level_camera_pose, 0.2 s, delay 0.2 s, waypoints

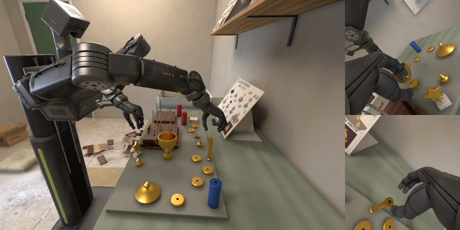R 155 277 547, 0 100 0, 100 0 -7, 36, tips 13 15 104, 20 64 105, 5 63 105, -9 34 56, -18 33 50. L -152 291 596, 32 93 -20, -77 38 51, 27, tips 12 -19 104, 20 -59 106, 6 -59 106, -9 -34 55, -18 -33 49. Base. Camera 440, 0 37 93, 100 0 0
R539569387500600500600500493036t500500500i500500500m500500500r500500500l500500500 L462573399532593480423538551027t500500500i500500500m500500500r500500500l500500500 B500500500

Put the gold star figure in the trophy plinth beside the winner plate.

Rm500501500r500500498 L461580394532592478423539551028t500501500r500501500l501500499 B501499499
